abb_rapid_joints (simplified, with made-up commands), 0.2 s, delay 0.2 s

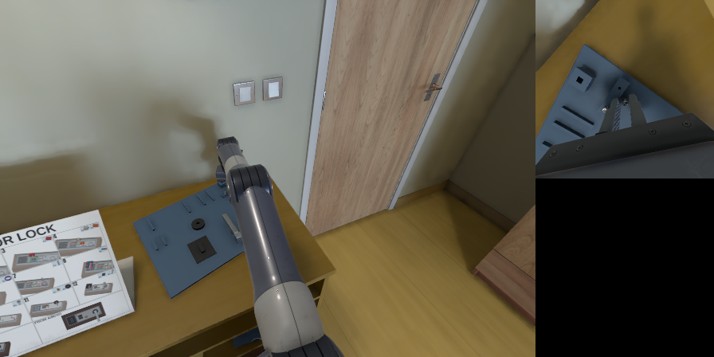R joints 16 80 21 -2 73 18, 733 -205 34, 10 -6 -99, -55 -83 0, 18. Torso joints 478. Base. Camera 13 106 734, 64 -43 -64, -55 -83 0
MoveAbsJ [16.3,79.8,20.6,-2.0,73.2,17.6], v10, fine, tool0;
g_MoveTo 18.5;
Set_torso [478.0];
Set_base [0.0,0.0,0.0];

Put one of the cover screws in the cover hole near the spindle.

MoveAbsJ [16.3,79.9,20.5,-2.0,73.3,17.7], v10, fine, tool0;
g_MoveTo 9.3;
Set_base [0.0,-0.2,0.0];
